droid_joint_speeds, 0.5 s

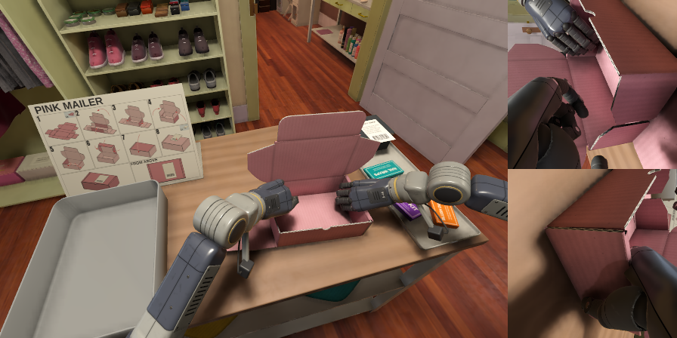R joints 62 69 -99 108 68 -42 -58, 492 -134 23, 61 -7 -79, -2 99 -10, 5, tips 17 51 123, 20 71 125, 4 69 124, -13 67 121, -28 69 109. L joints 59 49 -76 116 58 -62 -62, 491 107 95, 70 2 -71, 0 100 2, 30, tips 16 -15 107, 16 -77 108, 6 -44 74, -10 -41 64, -21 -39 59. Torso joints 510. Base. Camera 154 183 584, 68 -8 -73, -18 -98 -5

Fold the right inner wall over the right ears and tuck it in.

[0.00, 0.00, 0.00, 0.00, 0.00, 0.00, 0.00, 1.00, 0.000, 0.000, 0.000, 0.000, 0.000, 0.000, 0.000, 0.000, 0.000, 0.000, 0.000, 0.000, 0.000, 0.000, 0.000, -0.17, 0.37, 0.39, -0.56, 1.01, -0.60, -0.04, 0.70, 0.000, 0.000, 0.000, 0.000, 0.000, 0.000, 0.000, 0.000, 0.000, 0.000, 0.002, 0.003, 0.000, 0.000, 0.000, 0.000, 0.000, 0.000, 0.000]
